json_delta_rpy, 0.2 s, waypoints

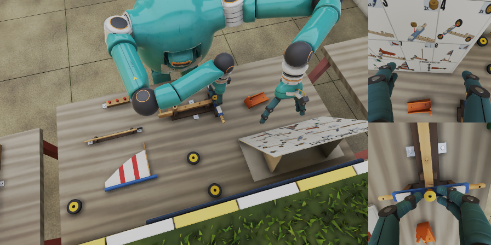R 342 98 878, 0 0 -100, -100 5 0, 29, tips 0 -24 145, 12 22 146, -12 22 147. L 543 270 1006, 42 0 -91, 0 -100 0, 126, tips 0 75 145, 12 -74 147, -12 -74 147. Base. Camera 769 -159 1715, -38 10 -92, 26 96 0

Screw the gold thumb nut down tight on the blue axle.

{"right": {"rotation": {"roll": 0.0, "pitch": 0.0, "yaw": 28.0}, "thumb": {"thumb_x": 0.0, "thumb_y": -0.1, "thumb_z": 0.0}, "index": {"index_x": 0.0, "index_y": -0.3, "index_z": 0.0}, "middle": {"middle_x": 0.0, "middle_y": -0.1, "middle_z": 0.1}}, "left": {"position": {"x": -0.6, "y": -0.2, "z": -0.3}}, "base": {"forward": 0.0, "left": -0.4, "turn_left": 0.0}}
